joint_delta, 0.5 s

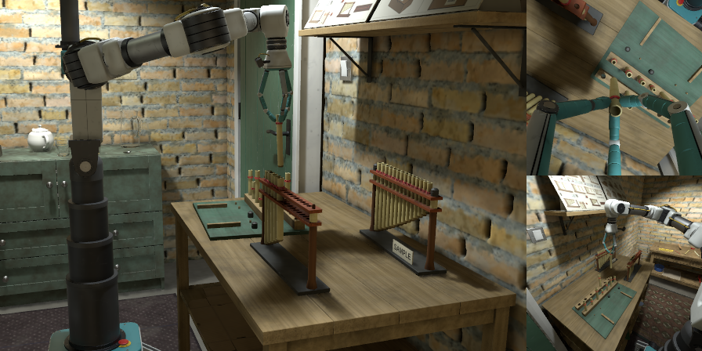R joints 109 45 -92 107 102 -95 -31, 575 -187 1151, 5 0 -100, -6 100 0, 12, tips 0 -11 199, 11 7 199, -10 6 199. Torso joints 412. Base. Camera 65 -1854 1333, 26 94 -20, 96 -26 1

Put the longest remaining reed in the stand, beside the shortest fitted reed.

R533641510485527418357488t500510497i484491494m516491493
